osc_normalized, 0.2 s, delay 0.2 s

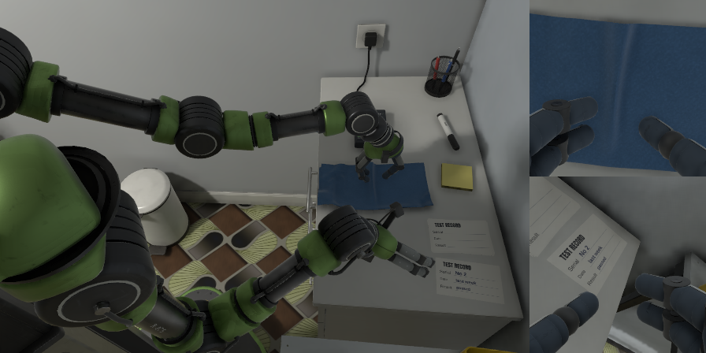R 542 -397 688, 52 -63 -58, -27 -77 58, 27, tips 0 -23 145, 12 21 146, -12 21 147. L 689 -164 615, -2 2 -100, 73 -68 -3, 31, tips 0 24 145, 12 -23 146, -12 -24 146. Camera 147 -516 1480, 30 51 -81, 77 -62 -11

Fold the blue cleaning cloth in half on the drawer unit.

[0.000, 0.000, 0.000, 0.000, 0.000, 0.000, 0.57, 0.000, 0.000, 0.000, 0.000, 0.000, 0.000, 0.000, 0.000, 0.000, -0.008, -0.008, -0.071, 0.000, 0.000, 0.000, 0.58, 0.000, -0.016, 0.001, 0.000, 0.011, -0.006, 0.000, 0.011, 0.000]
